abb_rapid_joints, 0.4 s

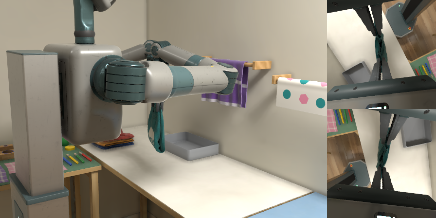R joints 86 -7 -75 97 83 -99 33, 467 203 311, 5 13 -99, 94 -35 0, 6. L joints 77 58 -61 119 98 -104 -50, 504 303 312, -4 -13 -99, -94 35 -1, 6. Torso joints 748. Base. Camera -386 -1113 631, 54 82 -20, 83 -55 1
T_ROB_R: MoveAbsJ [85.8,-6.9,-75.3,97.2,82.7,-99.0,32.6], vmax, fine, tool0;
T_ROB_R: g_MoveTo 5.9;
T_ROB_L: MoveAbsJ [76.7,58.3,-60.9,118.5,98.0,-103.5,-50.3], vmax, fine, tool0;
T_ROB_L: g_MoveTo 5.8;
Set_torso [748.0];
Set_base [0.0,0.0,0.0];

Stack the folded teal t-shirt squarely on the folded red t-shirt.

T_ROB_R: MoveAbsJ [89.4,-14.6,-78.8,89.5,83.4,-95.1,38.5], vmax, fine, tool0;
T_ROB_R: g_MoveTo 4.3;
T_ROB_L: MoveAbsJ [76.4,64.6,-61.0,115.8,98.8,-104.2,-63.9], vmax, fine, tool0;
T_ROB_L: g_MoveTo 3.9;
Set_torso [751.6];
Set_base [0.0,-0.1,0.0];
